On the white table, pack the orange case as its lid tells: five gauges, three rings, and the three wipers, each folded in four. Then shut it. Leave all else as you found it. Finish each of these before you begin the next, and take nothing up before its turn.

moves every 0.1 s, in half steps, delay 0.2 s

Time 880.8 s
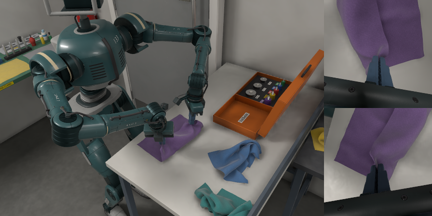C538 R479708454503596527600499492003e419632398 L512709484486599498479499598002e530641558

R476512514487496501500e514492508 L482500524499520503500
R478516517487496501500 L480506525499512494500
R480516518487496501500 L477514524499506487500
R480516518488498502500 L479518523500504484500
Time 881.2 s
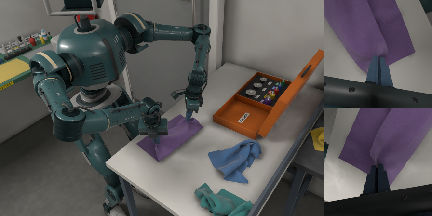C538 R473710457501599516600499495003e421629400 L508708489481598499496500600002e529641562

R481518520488498502500 L478520522500504484500e500498504
R481518520487496501500 L476520523501504486500
R483516519488496500500 L478518522501504486500
R486512515491498500500 L485514518500504488500
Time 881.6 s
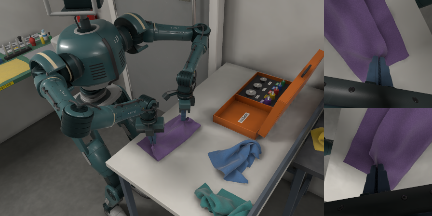C538 R469714461500600506600500498003e426629403 L503712494493600499499501600002e529641565

R491508508494500501500 L490508510501502493500
R496504505 L494504506
hold
hold
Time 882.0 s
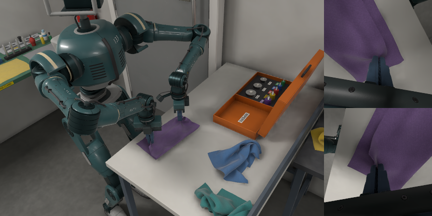C538 R466716464500600500600500499003e430629406 L500715497500600500501500600002e529643565

hold
R494500506
R488500511
R490500510
hold
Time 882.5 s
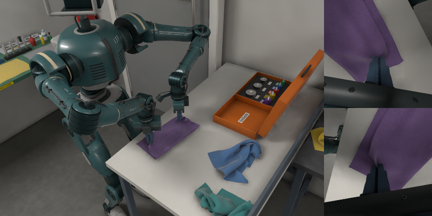C538 R465716465500600500600500499003e431629406 L500715497500600500501500600002e529643565

hold
hold
R496500500500498500540 L500500504500500500540
R493498499500498500540 L499500507500500500540
R491498500500500500540 L500500512500500500540
